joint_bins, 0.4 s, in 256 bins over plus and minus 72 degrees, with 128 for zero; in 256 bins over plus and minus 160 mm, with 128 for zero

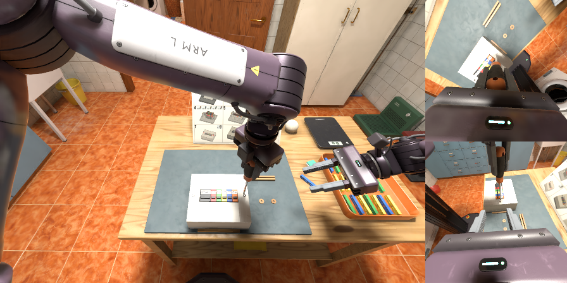R joints 121 95 -126 113 -60 50 -149, 381 -263 232, 1 86 -51, 100 -1 1, 46. L joints 130 -7 -114 94 -57 37 -42, 402 -101 247, 0 0 -100, -82 -57 0, 33. Torso joints 751. Base. Camera 134 -3 651, 67 1 -74, 1 -100 0

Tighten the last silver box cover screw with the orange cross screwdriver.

128 128 128 128 128 128 128 107 116 131 140 125 110 119 208 1 128 128 128 128
